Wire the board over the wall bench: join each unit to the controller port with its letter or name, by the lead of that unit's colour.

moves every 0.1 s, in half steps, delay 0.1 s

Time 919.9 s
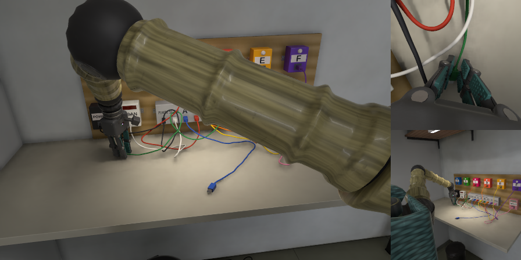C526 R430625464500600509464508407018e469512358

R497504488482500508506e519494533
R498506496e506502515
R497508499499500498500e496512502
R500512500503500497500
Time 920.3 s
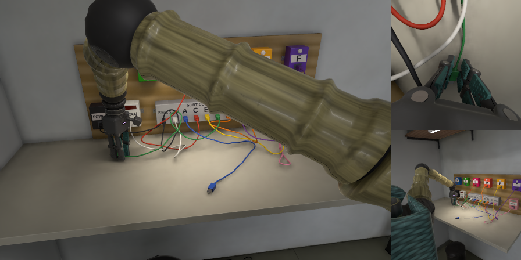C526 R430625463496600500464499407018e471512363

R501512502504500500500
R503506501504500505500
hold
R502500499501500502500
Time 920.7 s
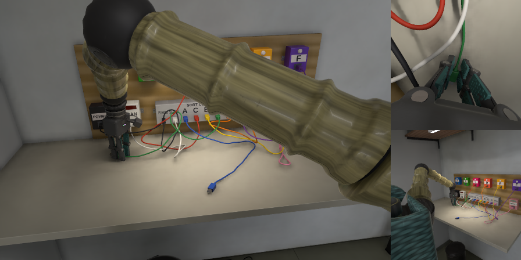C526 R430626463495600503464501407017e471512362

hold
hold
R500502500500500500490
hold
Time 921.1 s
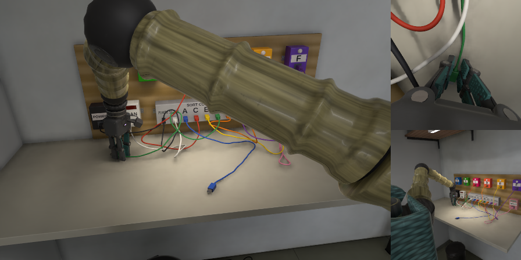C526 R430626463494600502464500407016e472511362

hold
hold
R501496487503502501500
R505484465503506501500
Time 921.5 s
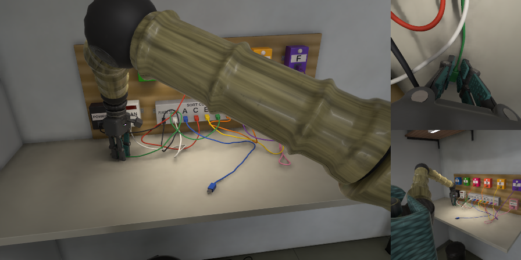C526 R430626463495600502464500407016e472512362

R508470444500510500500
R513456429500514500500e495450433
R518444431500518500500e496448425
R523432448499524498500e502450434
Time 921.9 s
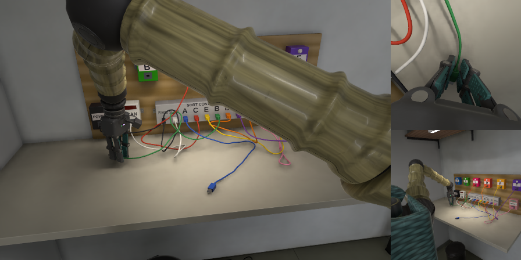C526 R433620451494600504456500410016e471503352

R526420469499528498500e507454445
R527414482499530498500e511458454
R529412487497530499500e510462458
R530410489499530498500e511464460
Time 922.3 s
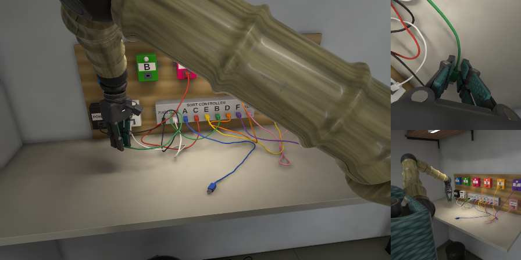C526 R438603444495600505438500421016e473492339

R530410500500532500500e513468468
R535410520500536500500e512478486
R540408542500540500500e512484508
R542404558499544498500e515486524
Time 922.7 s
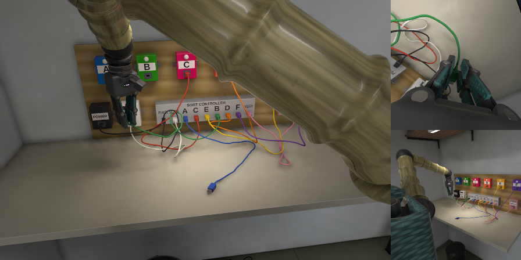C526 R445583446496600506420500440016e475485333

R547406569498548501500e515492539
R549410577500550500500e514500548
R543434584500546500500e514512564
R530470596500538500500e512526582
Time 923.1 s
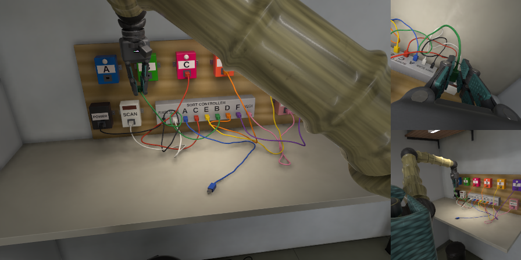C526 R455563462498600506404500471016e479483340

R517500591500526500500e510534583
R504514570500512500500e506532565
R499512542
R498502516503500501500
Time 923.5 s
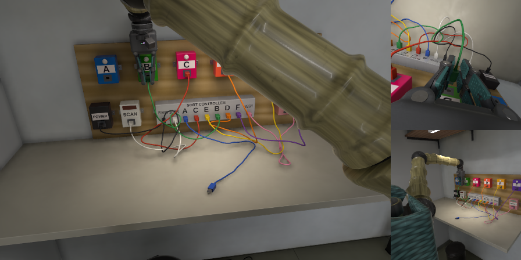C526 R458564480499600505401500487016e481490359

R499498503
hold
R499498498
hold
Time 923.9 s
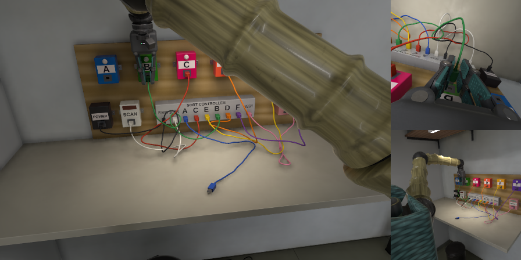C526 R457563480499600507401500487016e481491359

hold
hold
hold
hold
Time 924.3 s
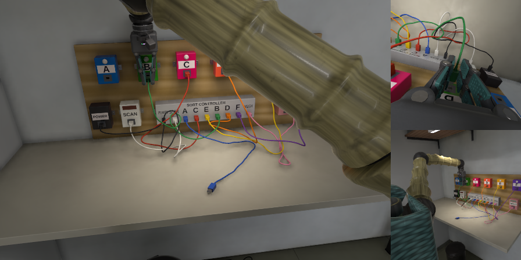C526 R458564481499600506401500487016e481491360

hold
R500496496
hold
hold
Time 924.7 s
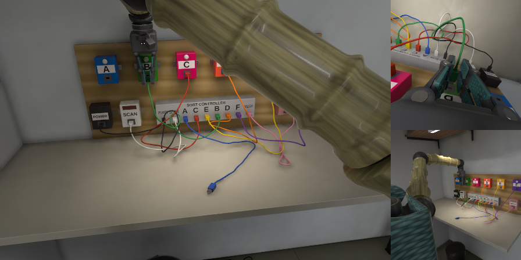C526 R457563481499600506401500487016e481490359

hold
hold
hold
R500498500
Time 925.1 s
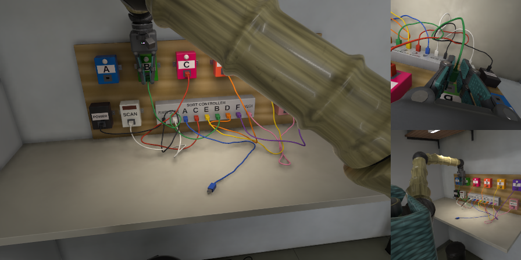C526 R457563481499600506401500487016e481490359

R499496503
R499498507
R498500510
R498500510
